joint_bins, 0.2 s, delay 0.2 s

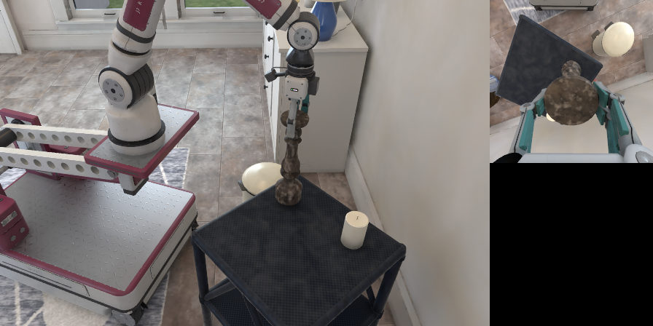R joints 2 20 11 107 -4 53 11, 830 63 803, -1 0 -100, 0 100 0, 71. Torso joints 175. Camera 1019 -793 1365, -28 73 -62, 93 36 -1

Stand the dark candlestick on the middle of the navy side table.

129 129 127 127 128 129 127 127 128
